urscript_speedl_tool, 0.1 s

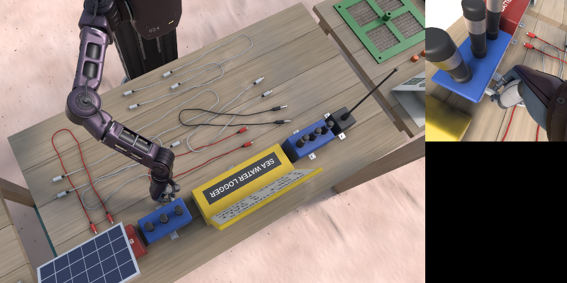R -71 1186 191, 52 85 -12, -79 42 -45, 0, tips 10 32 103, 13 52 106, 5 38 53, -9 36 47, -18 35 43. Base. Camera 1231, 5 95 31, 100 -6 0

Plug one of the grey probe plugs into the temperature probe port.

speedl(in_tool([-0.038, 0.009, -0.027, -0.04, -0.06, 0.07]), a=5)
rq_move(255)
set_thumb([-0.041, -0.147, 0.129])
set_index([-0.043, 0.159, 0.143])
set_middle([0.000, 0.000, 0.000])
set_ring([0.000, 0.000, 0.000])
set_little([0.000, 0.000, 0.000])
set_base([0.000, 0.000, 0.00])
